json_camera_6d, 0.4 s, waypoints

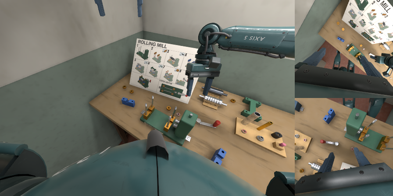R 213 -22 420, 1 89 45, -100 4 -5, 62. L -84 -272 308, -1 67 74, 100 5 -4, 110. Base. Head 4 48. Camera 473, 0 -67 -74
{"right": {"position": [0.213, -0.022, 0.420], "rotation": [0.059, 0.445, -0.893, -0.998, 0.039, -0.046], "gripper": 0.062}, "left": {"position": [-0.084, -0.272, 0.308], "rotation": [0.068, -0.742, 0.667, 0.998, 0.055, -0.040], "gripper": 0.110}, "base": [0.000, 0.000, 0.000], "head": [0.068, 0.839]}

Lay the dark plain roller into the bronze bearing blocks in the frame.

{"right": {"position": [0.284, -0.058, 0.461], "rotation": [-0.576, 0.348, -0.740, -0.794, -0.454, 0.404], "gripper": 0.062}, "left": {"position": [-0.084, -0.272, 0.308], "rotation": [0.068, -0.742, 0.667, 0.998, 0.055, -0.040], "gripper": 0.110}, "base": [0.000, 0.000, 0.000], "head": [0.068, 0.837]}
